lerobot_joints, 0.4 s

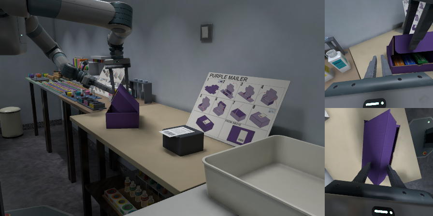R joints 83 1 -102 89 -101 79 15, 550 109 161, 7 -2 -100, -97 25 -7, 61. L joints 34 62 -86 132 -28 -60 93, 521 244 136, 87 -20 -46, -21 -98 3, 16. Torso joints 820. Base. Camera 312 -1297 386, 31 92 -22, 95 -32 0
{"right_j1.pos": 83.1, "right_j2.pos": 1.0, "right_j3.pos": -102.3, "right_j4.pos": 89.1, "right_j5.pos": -101.1, "right_j6.pos": 78.8, "right_j7.pos": 14.8, "right_grip.pos": 48, "left_j1.pos": 33.6, "left_j2.pos": 61.6, "left_j3.pos": -85.9, "left_j4.pos": 132.2, "left_j5.pos": -28.1, "left_j6.pos": -60.2, "left_j7.pos": 93.0, "left_grip.pos": 13, "t1.pos": 820.4, "forward.pos": 0.0, "left.pos": 0.0, "turn_left.pos": 0.0}

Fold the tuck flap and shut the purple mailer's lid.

{"right_j1.pos": 80.9, "right_j2.pos": -0.9, "right_j3.pos": -106.7, "right_j4.pos": 92.3, "right_j5.pos": -109.3, "right_j6.pos": 77.9, "right_j7.pos": 22.7, "right_grip.pos": 47, "left_j1.pos": 34.2, "left_j2.pos": 62.6, "left_j3.pos": -85.8, "left_j4.pos": 132.4, "left_j5.pos": -27.5, "left_j6.pos": -59.3, "left_j7.pos": 93.2, "left_grip.pos": 13, "t1.pos": 820.6, "forward.pos": -0.1, "left.pos": 0.0, "turn_left.pos": 0.0}
